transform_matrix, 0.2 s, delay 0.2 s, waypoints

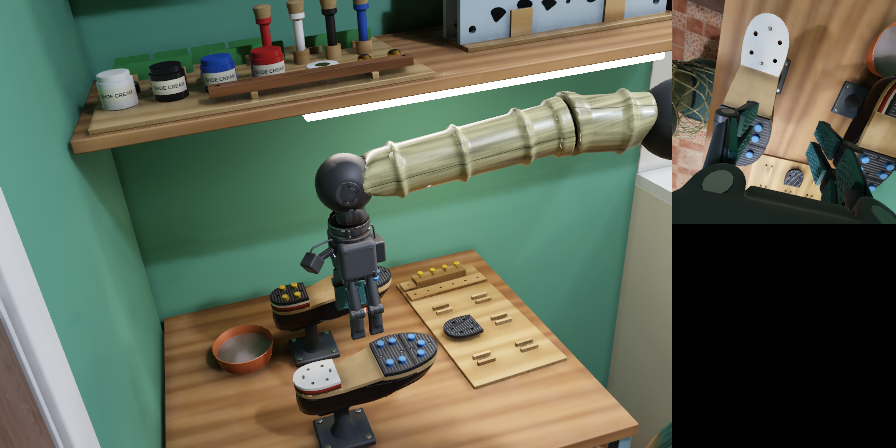R 593 255 195, 0 0 -100, 100 0 0, 73. Base. Camera -201 464 792, 86 -20 -46, -28 -96 -10
matrix: 0.004 1.000 -0.001 0.593 1.000 -0.004 -0.004 0.255 -0.004 -0.001 -1.000 0.195; gripper: 0.073
base: 0.000 0.000 0.000

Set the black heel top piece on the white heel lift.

matrix: 0.021 1.000 -0.001 0.641 1.000 -0.021 -0.005 0.168 -0.005 -0.001 -1.000 0.175
